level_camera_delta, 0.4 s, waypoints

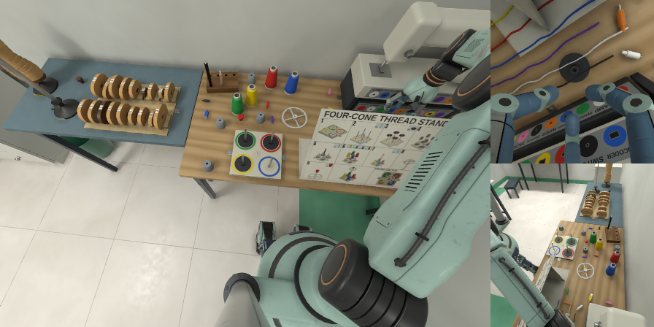R 584 595 454, 0 100 0, -40 0 92, 36, tips 0 -26 146, 23 13 147, -22 13 146. Base. Camera 740, 0 93 36, 100 0 0

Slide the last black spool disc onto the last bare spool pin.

R498626505500500500501t500500500i500500500m499500500
